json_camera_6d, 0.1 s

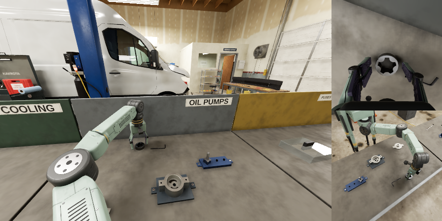R -164 206 690, 0 94 35, 91 -15 40, 76. Base. Camera 465, 0 -94 -35
{"arm": {"position": [-0.164, 0.206, 0.690], "rotation": [-0.423, -0.319, 0.848, 0.906, -0.148, 0.397], "gripper": 0.076}, "base": [0.000, 0.000, 0.000]}

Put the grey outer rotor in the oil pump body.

{"arm": {"position": [-0.164, 0.206, 0.690], "rotation": [-0.423, -0.319, 0.848, 0.906, -0.149, 0.397], "gripper": 0.044}, "base": [0.000, 0.000, 0.000]}
